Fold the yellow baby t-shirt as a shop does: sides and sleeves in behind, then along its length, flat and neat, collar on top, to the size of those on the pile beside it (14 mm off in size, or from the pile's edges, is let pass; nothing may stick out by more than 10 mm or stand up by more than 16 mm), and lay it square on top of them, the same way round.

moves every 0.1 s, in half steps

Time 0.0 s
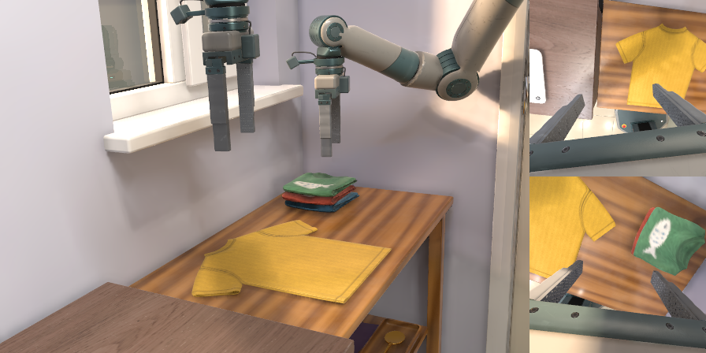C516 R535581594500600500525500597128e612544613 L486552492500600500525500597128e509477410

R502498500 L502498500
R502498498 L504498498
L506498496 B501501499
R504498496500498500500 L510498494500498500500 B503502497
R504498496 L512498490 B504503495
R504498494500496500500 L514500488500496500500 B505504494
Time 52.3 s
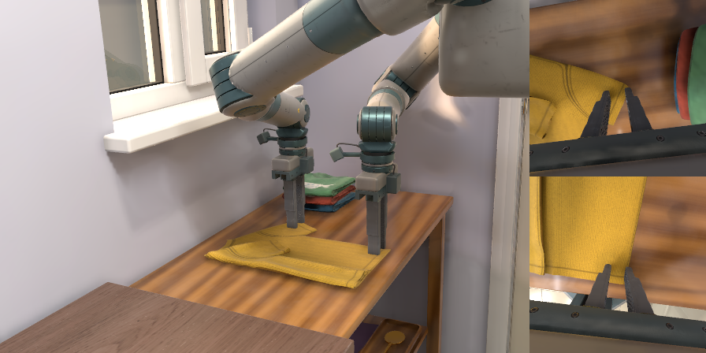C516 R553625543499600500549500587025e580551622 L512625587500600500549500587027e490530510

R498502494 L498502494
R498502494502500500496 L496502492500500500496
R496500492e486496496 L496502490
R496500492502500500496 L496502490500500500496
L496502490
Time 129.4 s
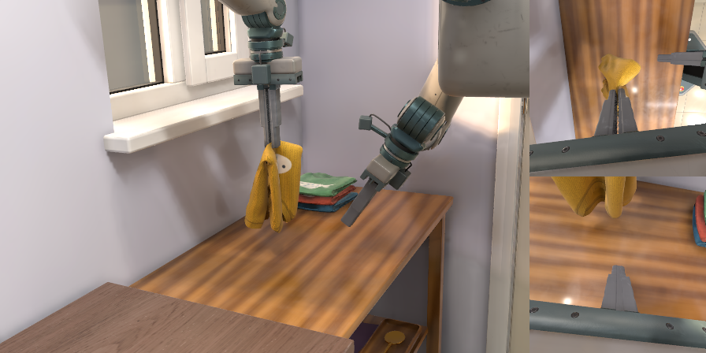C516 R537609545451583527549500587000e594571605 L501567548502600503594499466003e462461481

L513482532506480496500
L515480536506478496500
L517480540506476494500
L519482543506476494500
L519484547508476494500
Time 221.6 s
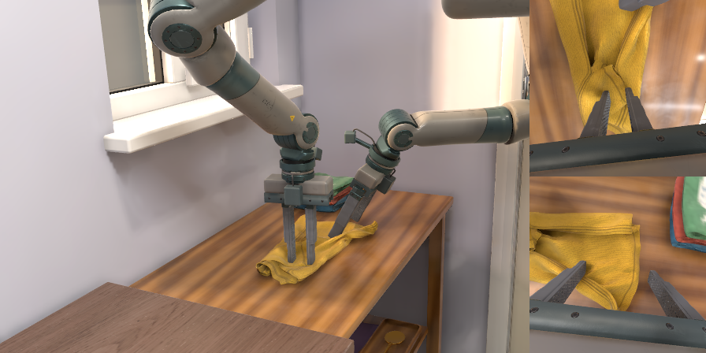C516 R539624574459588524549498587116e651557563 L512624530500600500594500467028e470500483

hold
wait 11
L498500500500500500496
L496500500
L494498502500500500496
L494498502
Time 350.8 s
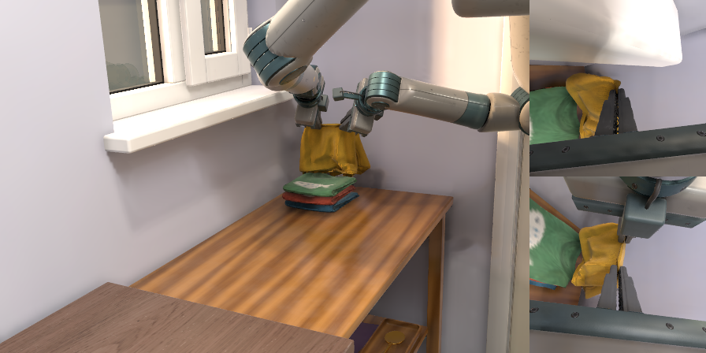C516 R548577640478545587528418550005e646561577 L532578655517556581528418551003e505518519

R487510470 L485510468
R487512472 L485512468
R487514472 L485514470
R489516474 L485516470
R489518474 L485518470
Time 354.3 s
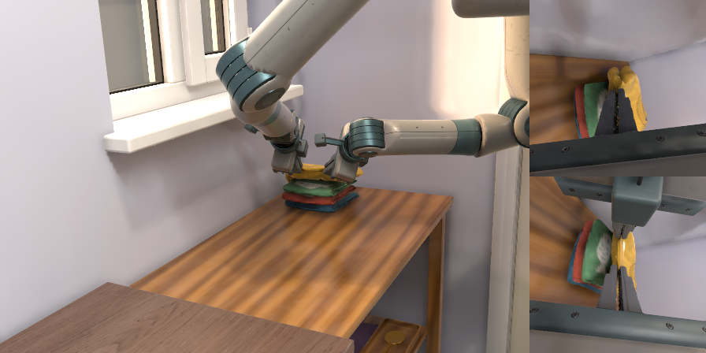C516 R535600615477548585530421553005e635564560 L516601626516559579530421553003e495525496

R496508490 L498506490
R498506492 L498506490
hold
hold
hold
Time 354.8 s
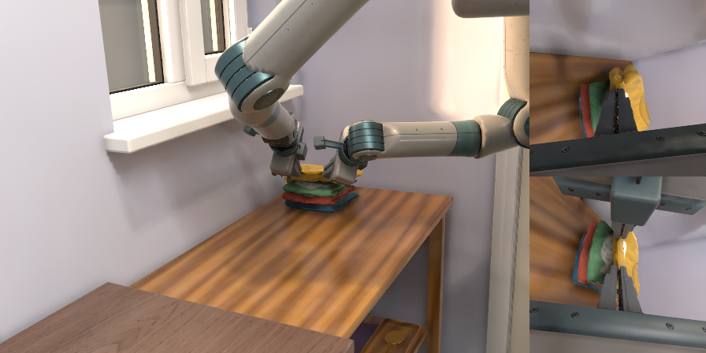C516 R534601614477548584530421553005e635564559 L515603625516560578530421554003e495525496

hold
hold
hold
L502496500
R502498500
hold
hold
hold
L502498498
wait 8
R498502494 L500500494
R498506490 L498504490
R494510486498500500500 L496510486498500502500
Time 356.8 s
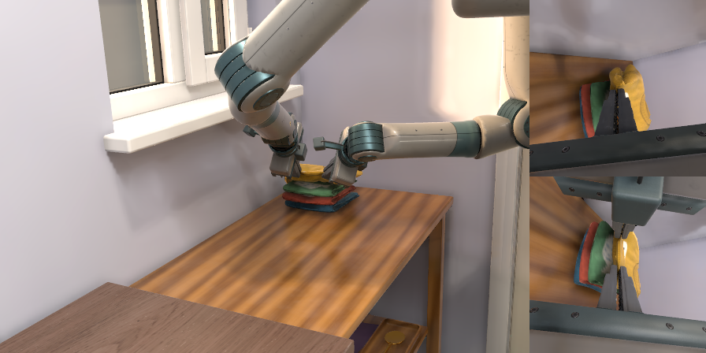C516 R534602613477548584530421554005e634564559 L515603624516560578530421554003e494525496

R494512484498500502500 L497512482
R495514482 L497514480
R495514482498500502500 L495514480498500502500
R495512482 L495512482
R494510484 L494510484498500502500
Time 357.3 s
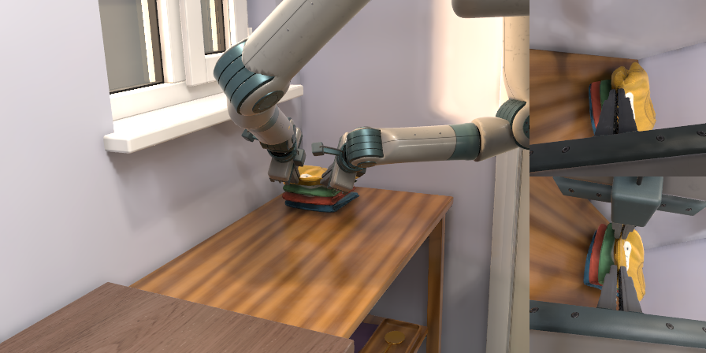C516 R532605610476549584531422555005e633564557 L514606621516561577531422555003e494526494

R496510486498500500500 L496510486
R496508488 L498508488498500500500
R498506490498500502500 L498506490
R498504492 L498502492498500502500
hold
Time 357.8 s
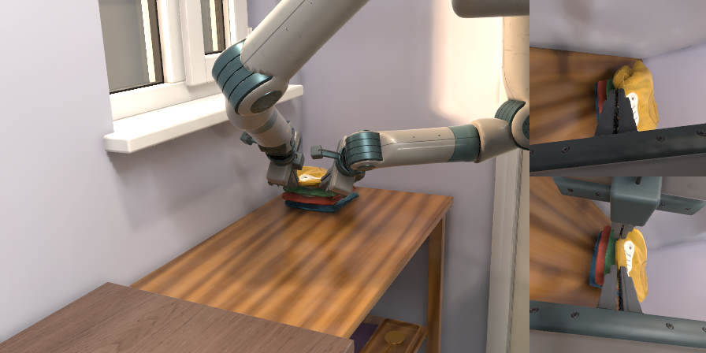C516 R532607608476550583532423555005e632564555 L513608619515562577531423556003e494526493

R500502496498498500500
hold
hold
hold
R502496500 L504496500
R504494502498500500510 L504494502500500500510
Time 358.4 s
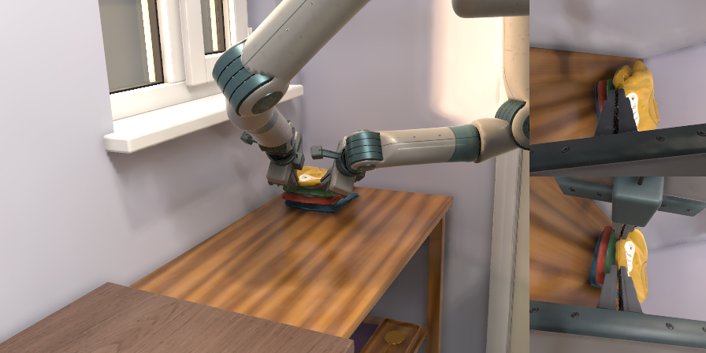C516 R531607608476550583531423556005e632564556 L513608619515563576531424556003e494526492

R506492504498500500506 L506490504500500500507
R506490506500500500504 L506490504500500500512
L506490504
hold
R502496500 L502496500
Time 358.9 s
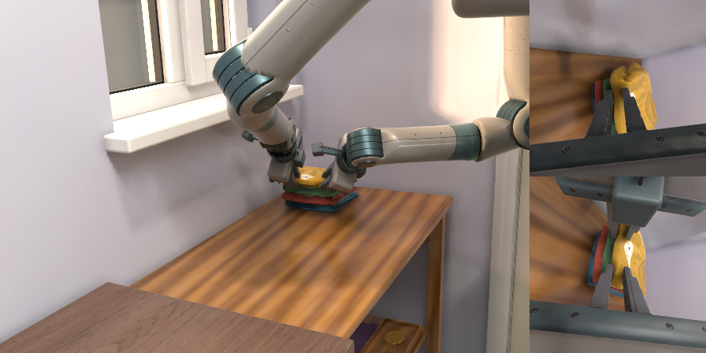C516 R532606609476551583531423556019e633564556 L513607620515563576531424556018e494526493

hold
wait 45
R500498498
R496496490 L498496490
R492494484500500502500 L493494482
R491492478 L489490476
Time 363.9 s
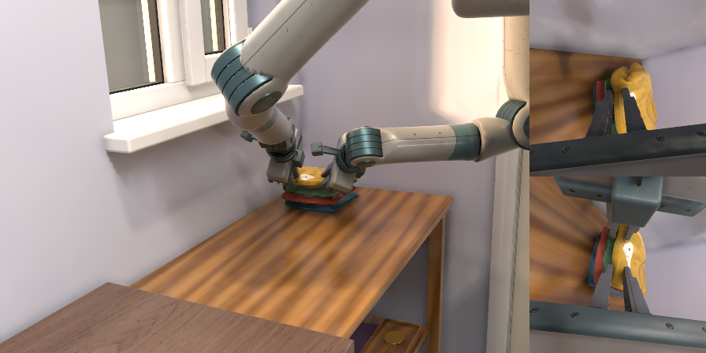C516 R531605608476551583531423556019e633564555 L513607619515563576531424557018e493526492

R489488478498500502500 L491488476498500500500
R491486480 L491484480
R493482482496500502500 L492482484496500502500
R494480484496500502500 L496480486496500504500
R496476484494500504500 L498476486494500504500
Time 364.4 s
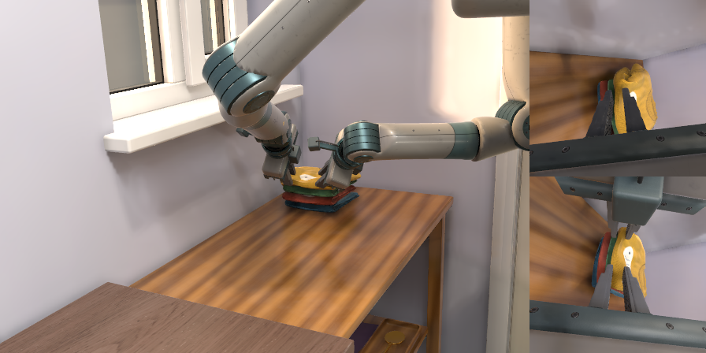C516 R529602604475552582532425558019e631564553 L510603614514565575532425558018e490525487

R498470486492500506500 L500472484492500506500
R500466486490500508503e502498498 L500464486490500506503
R502460486486500508500 L502460486486500508500
R504456488484500508500 L504454486484500510500
R508452490482500509500 L506450488482500509500
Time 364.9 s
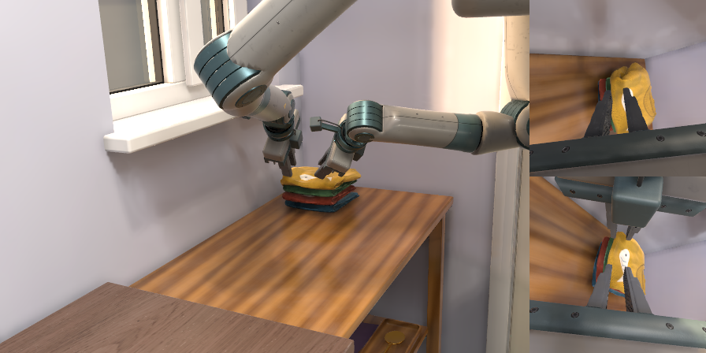C516 R529595601472558576536432565022e632563551 L511596612511572569536432564021e488522486

R508450490484500510500 L508450490482500509500
R506462494488500508500 L506462492
R504478496
L502492498498500502500
hold
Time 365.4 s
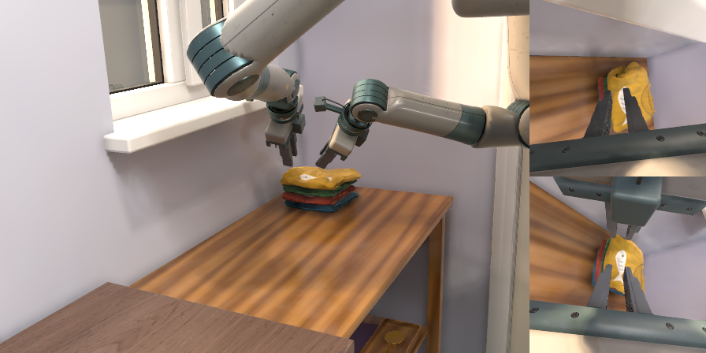C516 R530589600470562572538439569022e634563550 L511590611508576564538438569021e485517488

L502498500
hold
B499500496
B496499483
B492497465
B489495448
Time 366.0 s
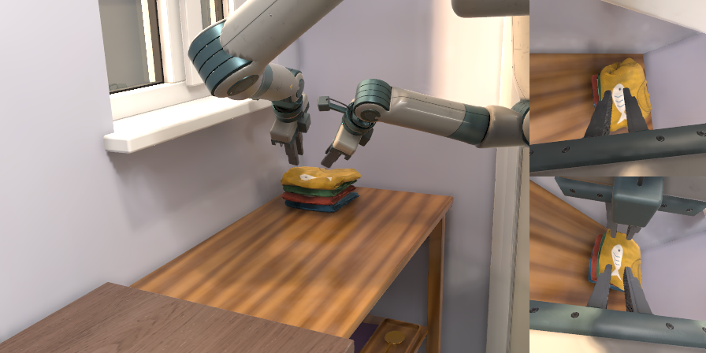C516 R536589603474562574541438567022e638563549 L517591615511576564541438567021e486517494

B486495438
B485495433
B486495436
B488495444
B491496458
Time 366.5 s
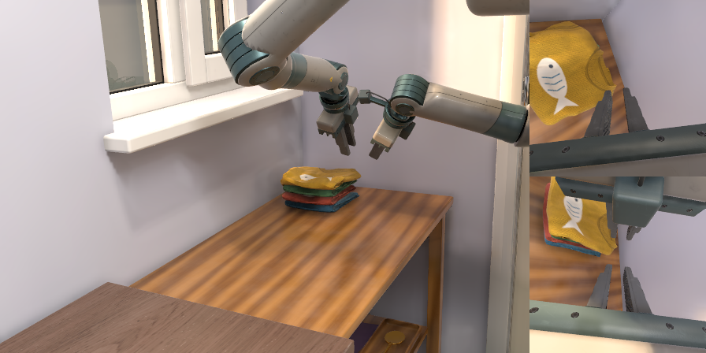C516 R568589616490562578555439557022e655563541 L553590631524577560555439557021e495517520

B495498477
hold
hold
L498498496
hold
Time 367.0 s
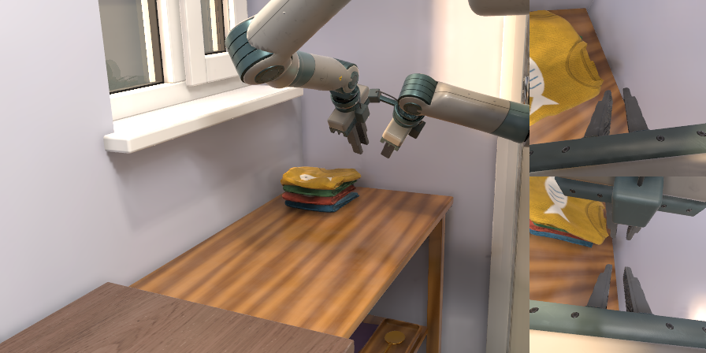C516 R573589618493562578557438554022e658563539 L559591633527576559557438554021e497517525

hold
hold
hold
hold
hold
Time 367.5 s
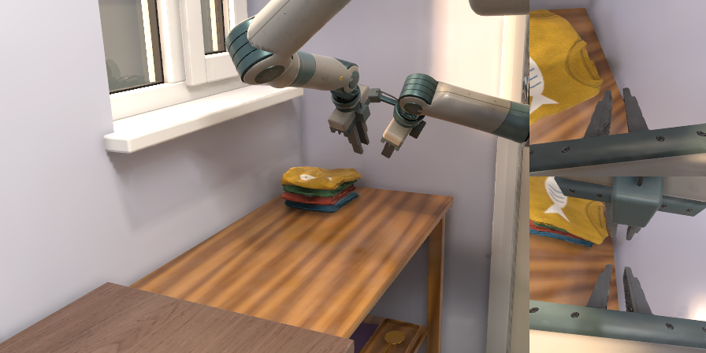C516 R574589617493562578557438554022e658563539 L559590633527576559557438554021e497518524

R498498502498498502500 L496498500498498502500
R496498506496496504503 L494498504496496504503
R492498510492494506500 L488498508492494506500
R490500512490494506500 L486498510490492508500
R486500516488494508500 L482498511488492510500
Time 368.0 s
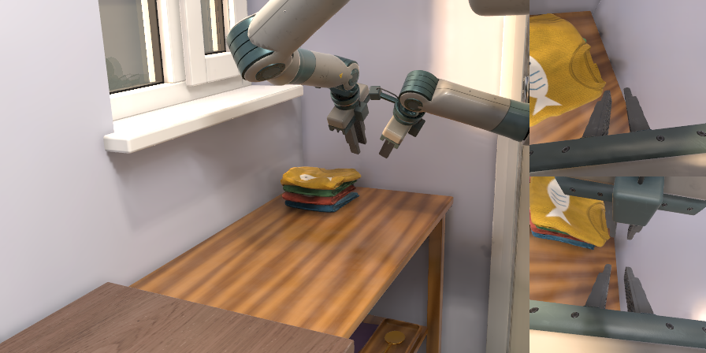C516 R572589619490565575557442558025e658563541 L557590634523579557557442558024e498516527

R483500518488492508500 L480500511488492510500
R481500517488490510500 L474502513488490512500
R481500519486490510500 L474502515488490512503
R479502519486490510503 L474502515486488514500
R477502521484490512500 L472502517484488514500
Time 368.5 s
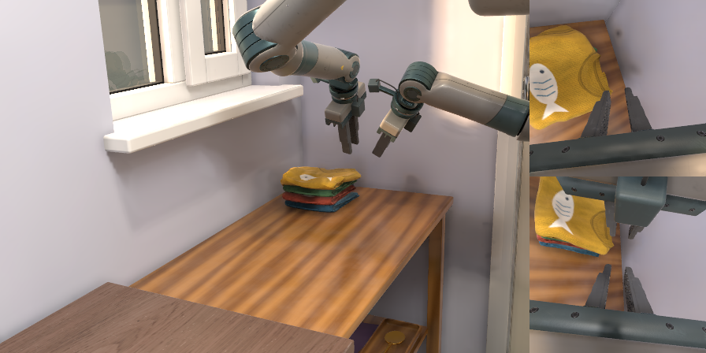C516 R569590622482570569557450566025e658564546 L552591637514585551557451566027e500513533

R477504521484490512500 L472502517484488514500
R477504523484490512500 L469504519484490514500
R477504523484490512500 L470506517486490514500
R477504521486490512500 L470504517486490512500
R484502516490492510500 L478502511490494510503
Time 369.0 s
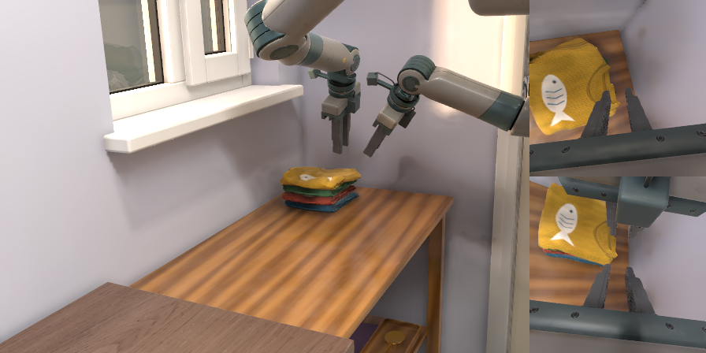C516 R564591628471576558555464575028e657564554 L545593642502591541555465576027e506508542

hold
hold
R500498496
hold
hold
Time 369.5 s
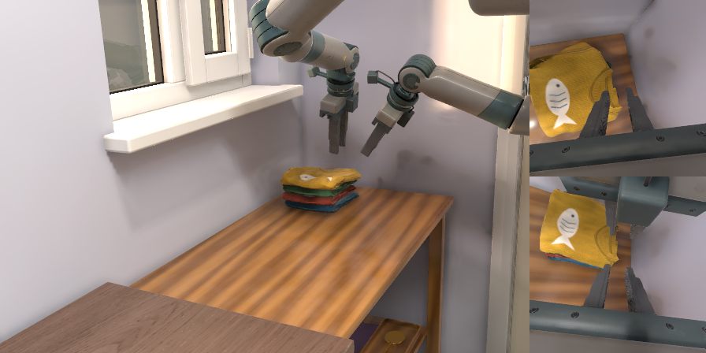C516 R562591629468577555554467577028e658564556 L544593643499592538555469577030e507507544

hold
hold
R494502506496498504503 L492502504496496504500
R486504514490496508500 L482504509492494508500
R479508521486494510500 L474508515488492510500
R477510523486492510500 L472510517486492512503
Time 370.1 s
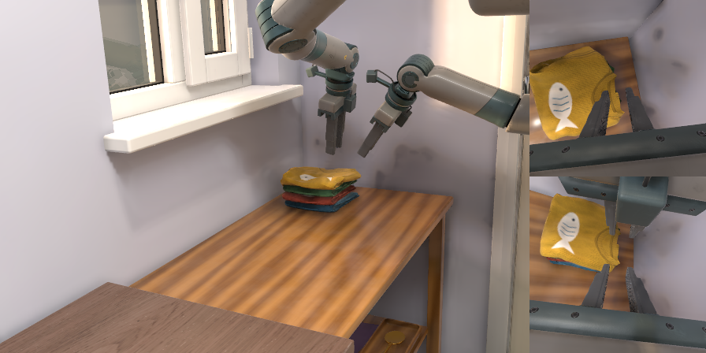C516 R560592631464578552554472579031e657564559 L542594644495594535554473580030e510506547

R477512521486492510500 L474512517488492512500
R479514519488492510500 L474512515488492512500
R481514517488494510500 L476514513490494510500
R482514515490494510503 L478514513490494510500
R482514515490494510500 L478514511490494508500
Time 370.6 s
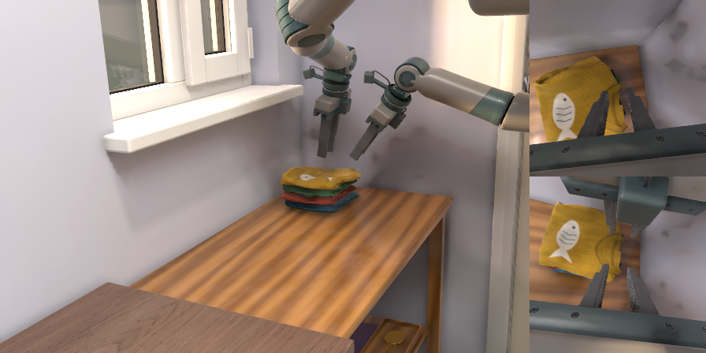C516 R556596636456580542551484584034e657563566 L536597648486596525551485585033e520504554

R484514514490496510500 L482514511492496508500
R486514514492496508500 L484512510492496506500
R488512510492496506500 L486512508494498506500
R490510508494496504500 L486510506496496506500
R492508506496498504500 L490508504496498504500
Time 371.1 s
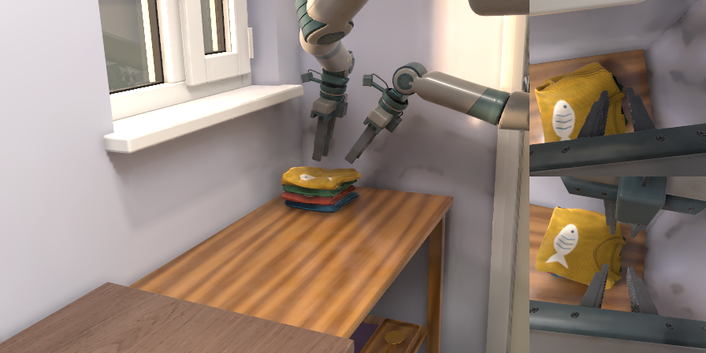C516 R553599639451580535549492587034e657562571 L532601651482596519549492587033e530504559

hold
R498502500498500502500
hold
L500496496
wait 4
L498496496
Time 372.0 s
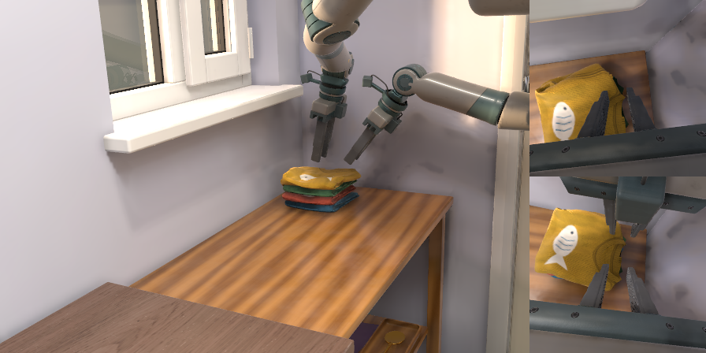C516 R552600639450580534549493587034e657562572 L532601651481596518549493587033e533504560

hold
hold
hold
R500500498502500500500 L500500496
R500504498504500498500 L500504496
R502510496 L502510494
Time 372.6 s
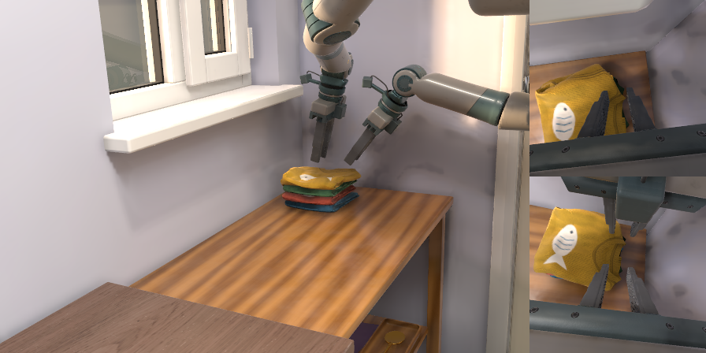C516 R552600639451580535549492587034e657562571 L532602651481596518549493587033e533504560

R502514496504500496500 L502514496
R502516496506500496500 L502518496
R502518496508500496500 L502520496
R504520496508500496500 L502520496
R504520496506500496500 L502518496
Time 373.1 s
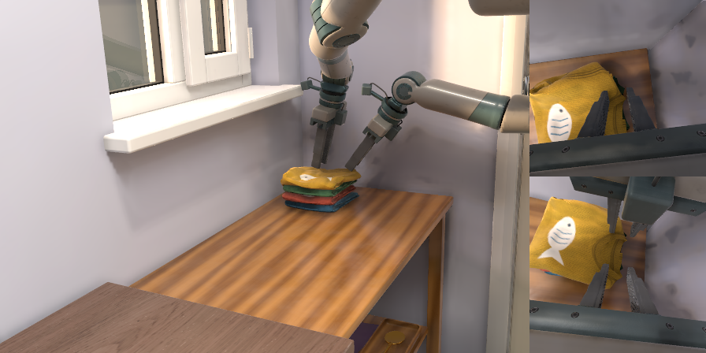C516 R553604639453579538549487586034e657562569 L532606651481597518549493587033e538506561

R502518496506500496500 L502516496
R502516498506500496500 L500516496
R502514498
R502510498504500498500 L500504496
hold
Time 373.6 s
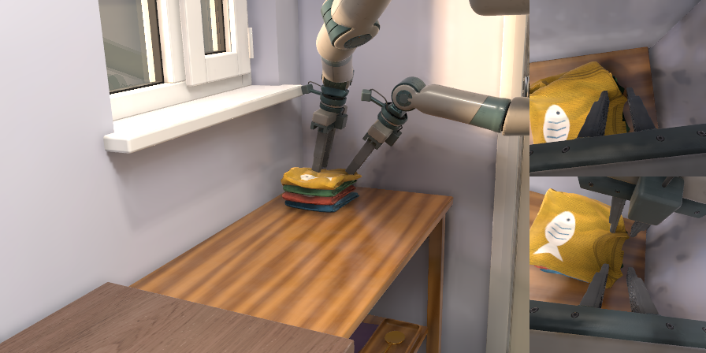C516 R553607639454579541548484586034e657563568 L532608651481596518549493587033e543507562

R502508498502500498500
hold
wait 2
R502504496 L500496494
R502502496500500498496 L498492492500500500497
R500502494
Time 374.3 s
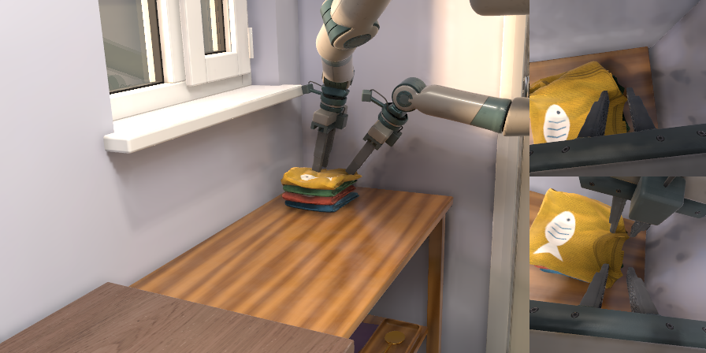C516 R553607639454578541548483586029e657563568 L532608651481596518549493587030e542507562

R498502492500500498496 L494494490502500500496
L496496490502500500497
R500502492500500498496 L496496490502500500497
R498502492 L496498490500500500500
R498502492500500498496 L498498490500500500492
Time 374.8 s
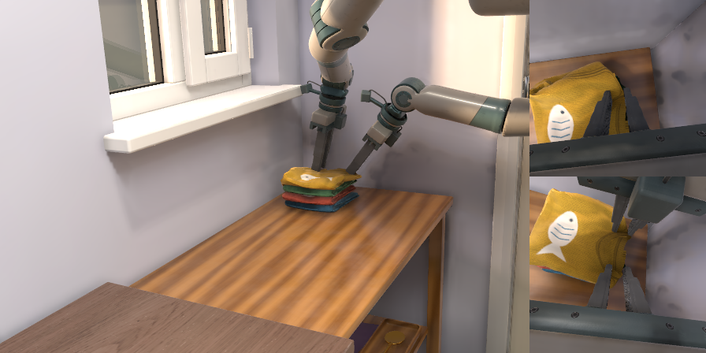C516 R553607638454579541548483586021e657563567 L531608650481596519549493587023e537507560

R498502492 L498498490
R498502492500500500497 L496498490500500500495
R498502492
R498502492500500500496 L496496492500500500496
R498502492 L498496492
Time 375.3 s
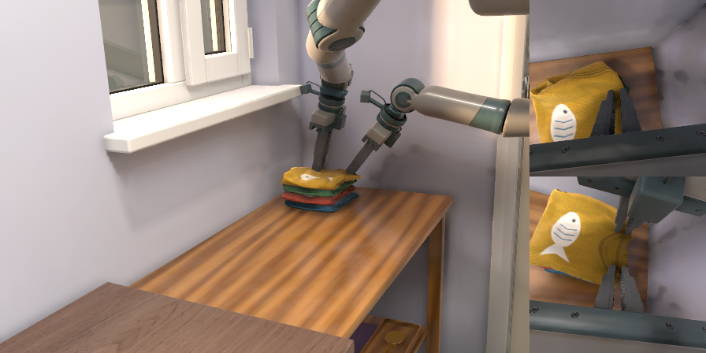C516 R552607637454578541548483586010e657563566 L531608649481596519549493587010e535507559

R498502492 L496496490
L498498492
hold
hold
R500502494500500498497 L500498496500500500497
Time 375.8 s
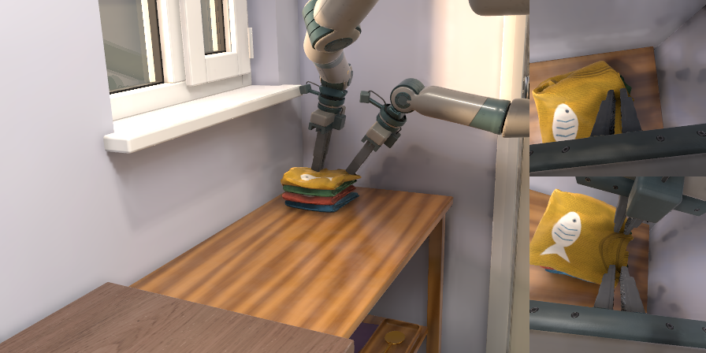C516 R552607637454578542548483586010e656563566 L530608648481596519549493587010e533508558

hold
L500498496500500500504
R500502496500500500504
R500502496500500500495 L500496496500500500495
R500502496
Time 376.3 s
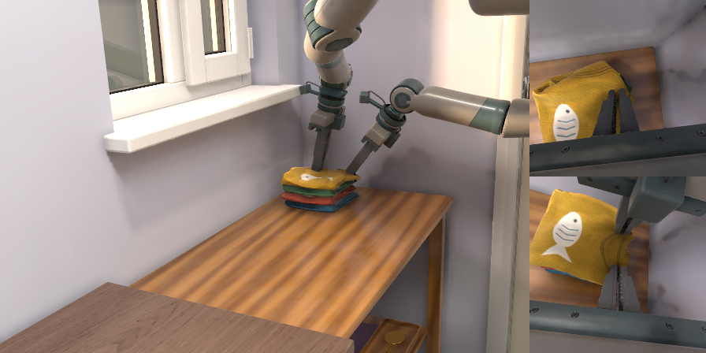C516 R552607636454578542548482586002e656563565 L530608648481596518549493587000e534508558

hold
hold
L500498498
hold
hold
hold
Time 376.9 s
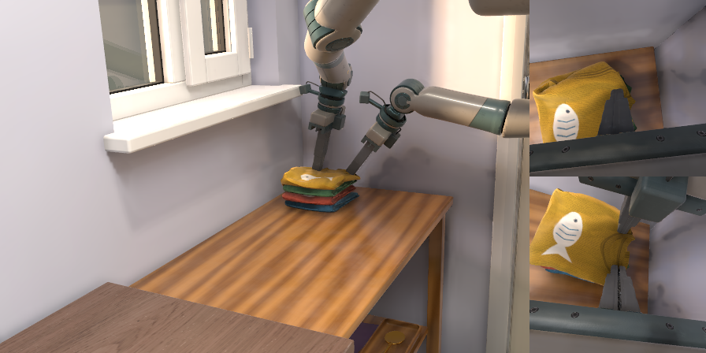C516 R552607636454578542548482586002e656563565 L530608648481596518549493587000e534507559

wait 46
L498492494
L496486494502500500513
L494480492
L492478492502500498510
L492480490502500498500
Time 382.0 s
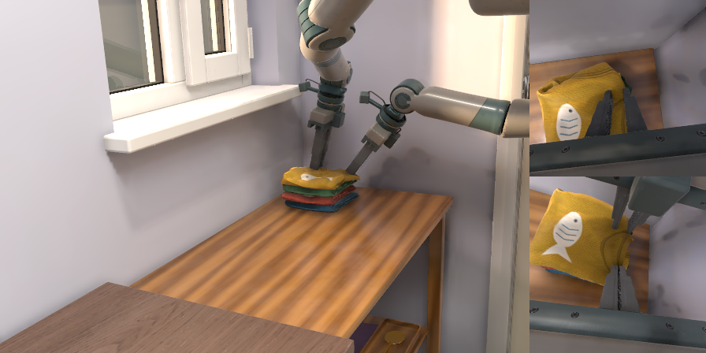C516 R552607636454578542548482586002e656563565 L530606648481596519549493587019e530507557

L492484490502500498506
L492492488
L494496488500500498504
L494502488
L496504488500500500500
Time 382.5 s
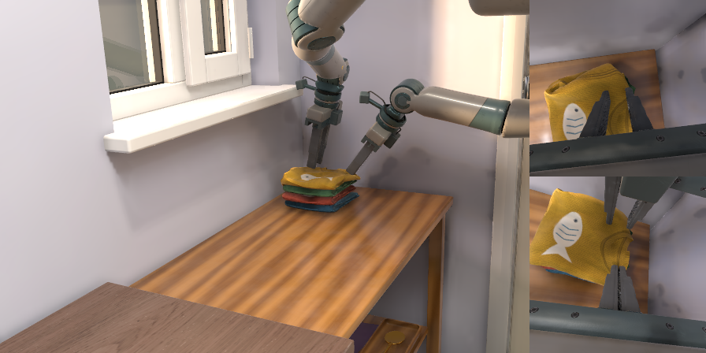C516 R552607636454578542548482586002e656563565 L528604646482596520549492587029e525506555

L498506492
L500506494
L500508496
L500508496
L500508496
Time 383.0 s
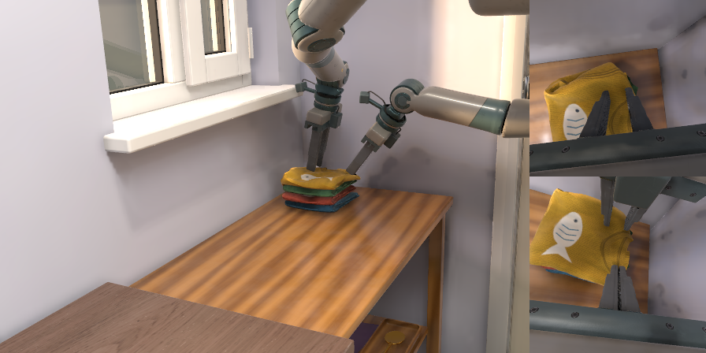C516 R552607636454578542548482586002e656563565 L528606645481596520549492587029e525507555

L500506498
L500504498
hold
hold
L500498496
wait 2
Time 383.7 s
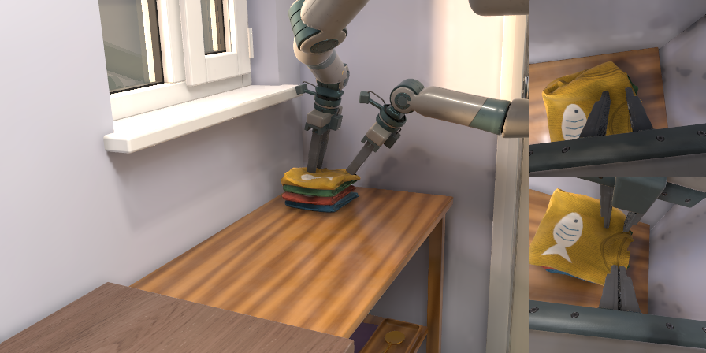C516 R552607636454578542548482586002e656563565 L528607645481596520549492587029e526508555

L500502498496500502500
L500504498492500506500
L502506498
L502504496494500504500
L500504496
